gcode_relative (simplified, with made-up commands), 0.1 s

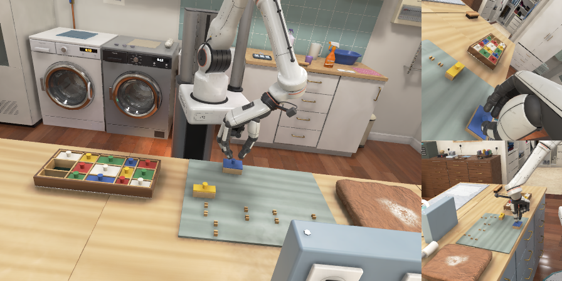R 466 2 78, 1 0 -100, -23 -97 0, 17, tips 21 47 177, 33 86 178, 9 85 178, -14 57 94, -30 55 85. Base. Camera 1259 -342 579, -84 26 -48, 23 96 12

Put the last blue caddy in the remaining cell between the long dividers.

G91 G1 X-0.2 Y-0.7 Z-2.6 A0.0 B0.0 C0.0 S17.4
